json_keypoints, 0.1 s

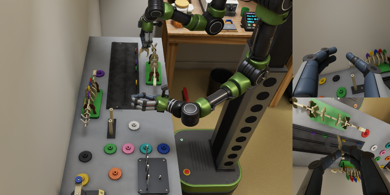R 468 -145 1094, 7 19 -98, -38 91 15, 0, tips 0 -7 144, 12 9 146, -12 10 146. L 526 280 1127, 99 -5 12, -1 -94 -34, 22, tips 0 20 145, 12 -19 147, -12 -19 147. Base. Camera 546 1059 1945, -6 -69 -72, -100 4 5
{"right": {"points": [459.9, -167.5, 1211.7, 471.7, -153.8, 1092.7, 464.1, -135.6, 1095.7], "thumb": [0.0, -6.5, 144.3], "index": [11.5, 9.3, 146.4], "middle": [-11.5, 9.8, 146.2]}, "left": {"points": [406.7, 286.3, 1112.9, 525.5, 260.3, 1120.3, 525.9, 299.9, 1134.5], "thumb": [0.0, 20.2, 145.2], "index": [11.5, -18.6, 147.0], "middle": [-11.5, -19.2, 146.6]}, "base": [0.0, 0.0, 0.000]}

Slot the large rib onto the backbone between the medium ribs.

{"right": {"points": [402.0, -196.9, 1195.7, 416.6, -186.3, 1076.6, 415.4, -166.1, 1080.1], "thumb": [0.0, 11.4, 134.4], "index": [11.5, -6.4, 138.9], "middle": [-11.5, -6.1, 139.4]}, "left": {"points": [406.4, 286.2, 1113.1, 525.2, 260.3, 1120.5, 525.6, 299.7, 1134.7], "thumb": [0.0, 20.3, 145.2], "index": [11.5, -18.5, 147.1], "middle": [-11.5, -19.3, 146.5]}, "base": [0.0, -0.2, 0.000]}
